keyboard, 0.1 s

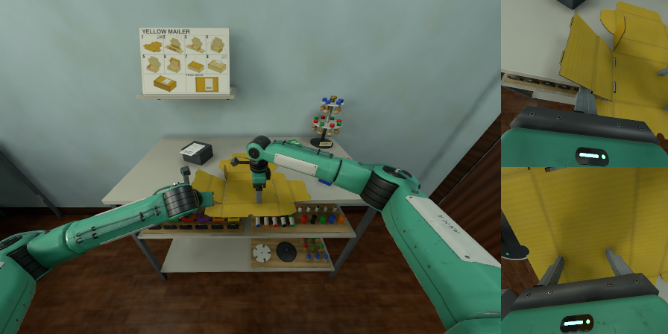R 31 485 508, 0 100 0, -5 0 100, 84. L -179 468 453, 0 70 71, 100 -4 3, 0. Base. Head 0 35. Camera 1300, 0 57 82, 100 0 0

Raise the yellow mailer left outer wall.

L> d17 r8 w1 l3
